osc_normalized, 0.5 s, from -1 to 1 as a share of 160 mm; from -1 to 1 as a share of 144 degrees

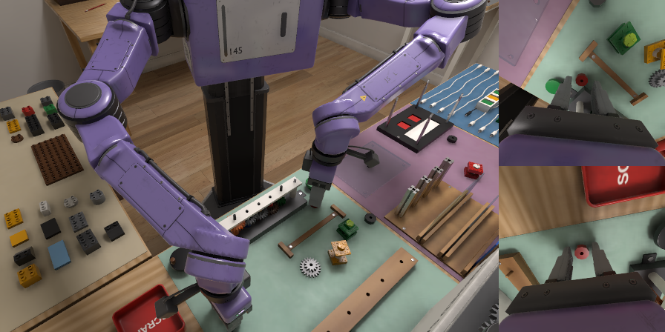R 620 -232 818, 0 0 -100, -94 -33 0, 38. L 438 44 845, 0 0 -100, 76 -65 0, 38. Base. Camera 829 -254 1404, -67 22 -71, 31 95 0

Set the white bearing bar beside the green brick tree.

[0.000, 0.000, 0.000, 0.000, 0.000, 0.000, 0.20, 0.003, -0.231, 0.349, 0.000, 0.001, 0.101, 0.18, 0.000, 0.000, 0.000]
